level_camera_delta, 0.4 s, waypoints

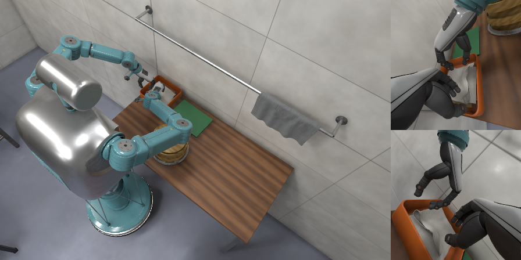R -136 1275 975, 9 94 33, 26 -34 90, 29, tips 15 24 124, 22 69 126, 4 69 126. L -223 1279 1024, -16 99 0, -99 -16 -4, 30, tips 15 -24 124, 21 -69 126, 4 -69 125. Base. Camera 1372, 5 87 50, 100 -6 0

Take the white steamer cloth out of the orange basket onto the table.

R500500500500500500499t500500500i500500500m500500500 L504542498500510501501t500500500i500501500m500500500 B500500500
